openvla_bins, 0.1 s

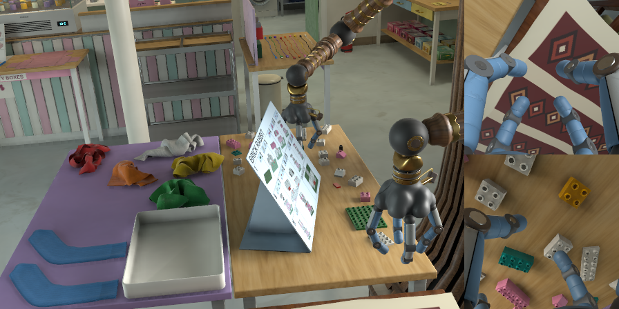R 265 -38 2109, 9 91 41, -99 4 12, 60, tips 0 -40 179, 146 0 158, 0 40 178, -146 0 158. L 402 218 1271, 8 91 41, 99 -4 -11, 60, tips 0 40 179, 40 0 179, 0 -40 179, -40 0 179. Base. Camera 909, -8 -91 -41

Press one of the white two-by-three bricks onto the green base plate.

128 133 137 128 128 128 78 128 128 128 128 128 128 128 128 128 128 128 128 128 128 128 128 128 128 79 128 128 128 128 128 128 128 128 128 128 128 128 128 128 128
